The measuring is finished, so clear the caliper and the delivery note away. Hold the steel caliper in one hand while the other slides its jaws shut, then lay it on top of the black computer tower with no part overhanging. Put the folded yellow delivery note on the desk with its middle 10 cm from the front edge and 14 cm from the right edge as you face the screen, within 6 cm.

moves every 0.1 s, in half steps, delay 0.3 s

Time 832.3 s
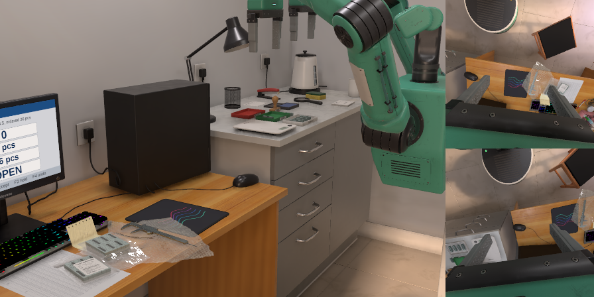C515 R562529682500600500444501417110e641493728 L528531610501600500445501417110e575509536

R504498500 L504498500
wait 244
L502498501
L498498495
L490502484504496502500
L479506467505492503500e501520476
L466510447508488502500e503530468
L456518431512486504500e501542458
L447530419512484504500e499554448
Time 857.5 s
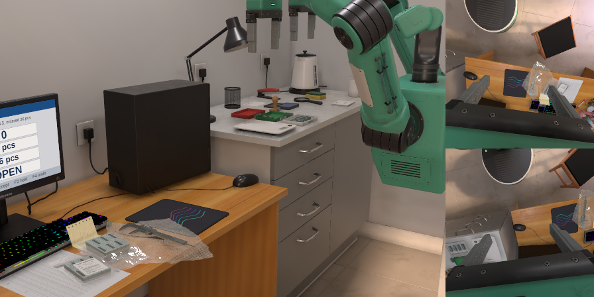C515 R562529682500600500444500417110e641493728 L527531608500600501446501416110e574511535

L440544409513482502500e494566445
L435560402513482502500e492578445
L429578401513482500500e487590446
L427596405513484497500e480600452
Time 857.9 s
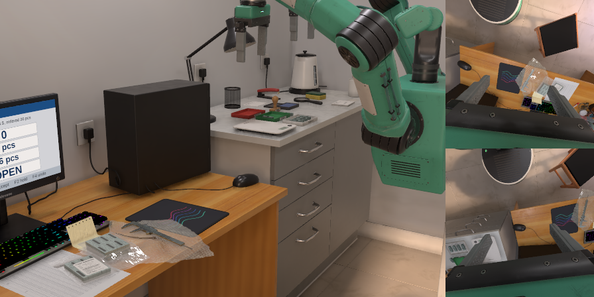C515 R562529682500600500444501417110e641493728 L517536594498600509455507411110e575520525

L425616417511486496500e471606461
L427632436509490496500e463610472
L429642460505494494500e454614486
L432650484501500494500e446612500
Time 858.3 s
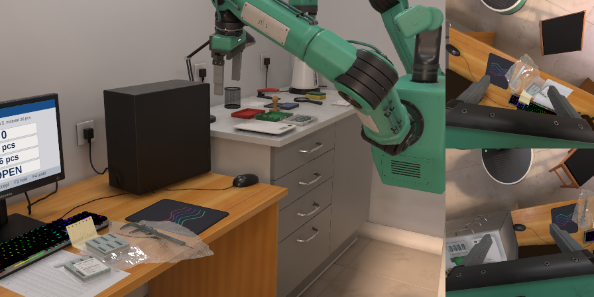C515 R562529682500600500444501417110e641493729 L501553572497598519467517407110e572539514

L435652510498504495500e436608515
L440646535496508496500e431600526
R504498502 L443634554492514498500e430588541
Re496500496 L449620570489518499500e427576551
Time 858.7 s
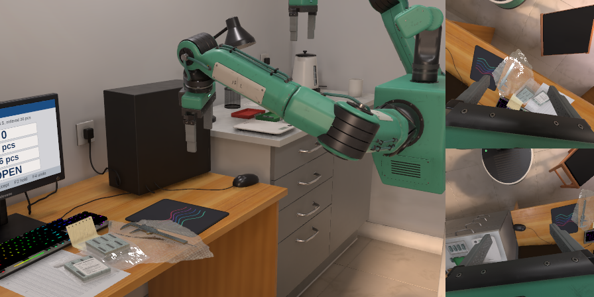C515 R562529682500600500444501417110e641493729 L485584562501597525472524407110e563564510

L457604581488520501500e430566559
L459584589487520504500e432550564
L466570586486520506500e439532563
L470550581487520509500e447522561
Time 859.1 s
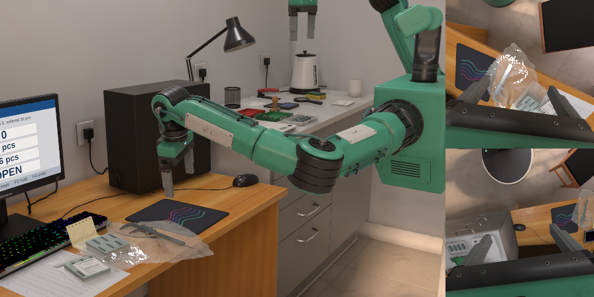C515 R562529682500600500444501417110e641493729 L473614573506598520464521409110e548583518

L477538571487518509500e453516557
L482528563487516507500e460510552
L486518551490514506500e469506543
L491508536493510505500e477502533
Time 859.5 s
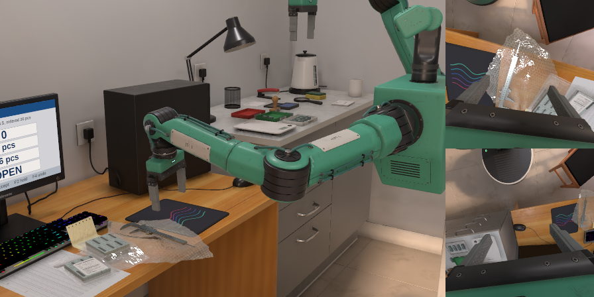C515 R562529682501600500444501417110e641493729 L464630591505599509450510414110e535591531

L496504521496506504500
L500500509
hold
hold
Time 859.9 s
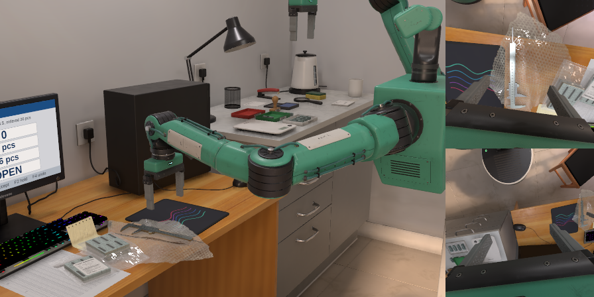C515 R562529682500600500444501417110e641493728 L460635602501600500441501419110e528592540

hold
hold
L504496502
L506494501
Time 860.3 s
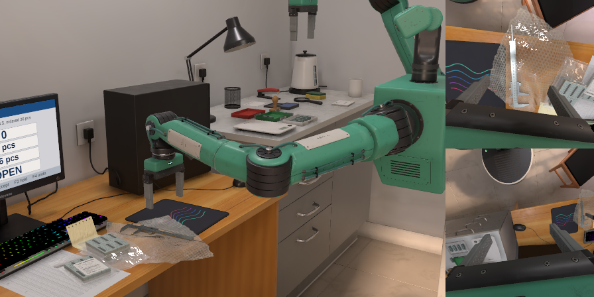C515 R562529682500600500444501417110e641493728 L460636604500600500440500420110e528592541

hold
hold
hold
hold
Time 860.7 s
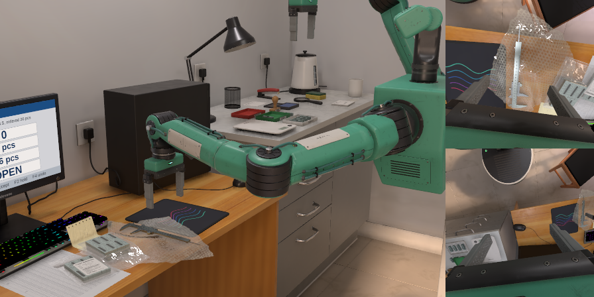C515 R562529682500600500444501417110e641493728 L460636604500600500440500420110e528592541

L504514502500500500460
L504534504500498500460
L504558506500496500460
L504574506500494500460
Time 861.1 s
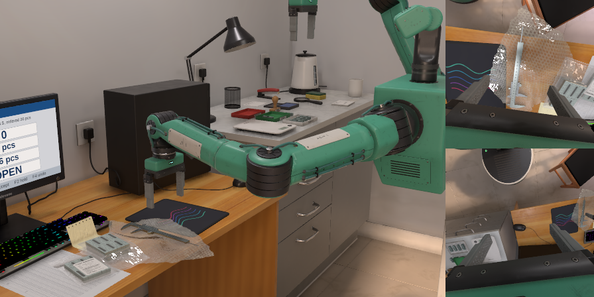C515 R562529682500600500444501417110e641493728 L460635604500600500440500420110e528592541

L505576507500494500465
L505568507501496503500
L504554504
L504538502
